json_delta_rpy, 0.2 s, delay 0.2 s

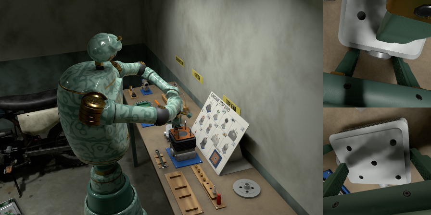R 406 201 55, -1 27 -96, 1 -96 -27, 110. L 404 298 23, 0 -25 -97, -100 -2 0, 58. Base. Camera 380 -1330 976, -3 89 -45, 100 0 -6

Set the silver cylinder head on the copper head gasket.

{"right": {"position": {"x": -0.6, "y": 0.5, "z": 0.0}}, "left": {"position": {"x": 0.2, "y": -1.0, "z": -0.4}, "rotation": {"roll": 0.0, "pitch": -0.3, "yaw": 0.0}, "grip": 0.16}}
